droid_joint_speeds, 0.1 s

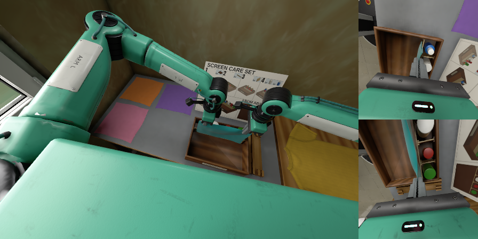R joints 77 58 -88 129 79 -87 -15, 434 -239 154, 0 0 -100, 100 -7 0, 2. L joints 98 9 -110 108 -88 70 3, 444 -52 152, -1 0 -100, 100 -8 -1, 2. Torso joints 658. Base. Head 12 57. Camera 123 12 655, 53 11 -84, 20 -98 0

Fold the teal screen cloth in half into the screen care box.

[-0.06, 0.00, -0.03, -0.01, -0.08, 0.05, 0.00, 1.00, -0.04, 0.00, -0.04, 0.01, -0.05, -0.03, 0.02, 0.99, -0.002, 0.000, 0.000, 0.00, 0.00, 0.00]
